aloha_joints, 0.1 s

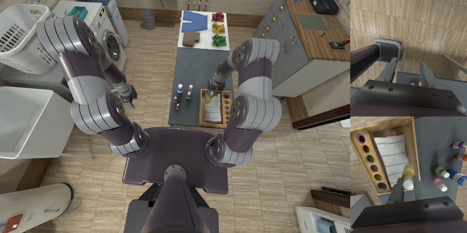R joints 2 30 34 86 0 29 -2, 460 -204 1015, -1 0 -100, 0 100 0, 27. L joints 23 14 32 118 0 16 -113, 326 302 1052, 0 0 -100, 100 -1 0, 60. Torso joints 862. Base. Camera -2 6 1712, 36 3 -93, 9 -100 0
[0.403, 0.241, 0.557, 2.054, -0.008, 0.285, -1.974, 0.64, 0.039, 0.530, 0.596, 1.509, 0.003, 0.514, -0.043, 0.29, 0.862, 0.000, 0.000, 0.000]

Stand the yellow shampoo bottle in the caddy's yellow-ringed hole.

[0.403, 0.241, 0.558, 2.055, -0.010, 0.284, -1.972, 0.64, 0.145, 0.565, 0.573, 1.466, -0.009, 0.542, -0.138, 0.26, 0.862, 0.000, 0.000, 0.000]
